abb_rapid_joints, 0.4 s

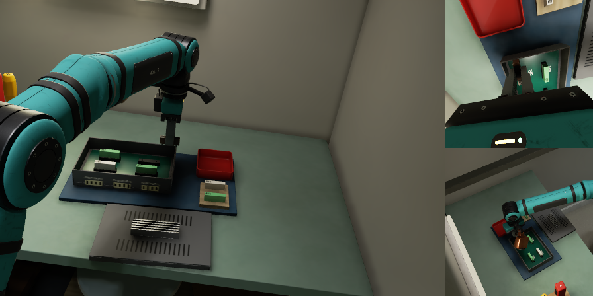R joints 32 27 70 0 83 -109, 793 -458 101, 0 1 -100, -97 24 0, 11. Camera -189 -276 653, 83 -27 -49, -24 -96 12
MoveAbsJ [32.1,27.1,69.5,0.3,83.5,-108.6], vmax, fine, tool0;
g_MoveTo 10.8;

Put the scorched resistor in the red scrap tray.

MoveAbsJ [37.5,33.3,60.0,0.0,86.7,-113.8], vmax, fine, tool0;
g_MoveTo 0.0;
